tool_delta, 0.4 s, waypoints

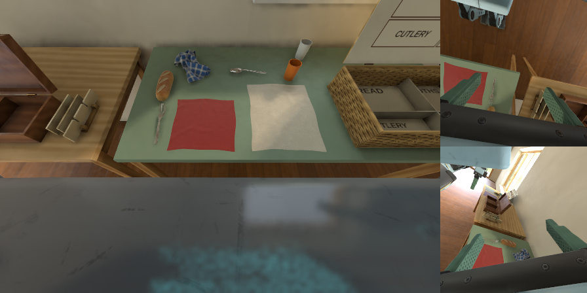R 217 -14 197, -95 12 30, 12 -72 69, 110. L -332 126 92, 1 100 -1, -100 1 -1, 110. Base. Head 0 63. Camera 507, 0 89 45, 100 0 0

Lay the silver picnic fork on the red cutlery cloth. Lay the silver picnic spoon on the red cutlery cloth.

R430567469444520571500 L500500501500500500500 B500500500 E500499
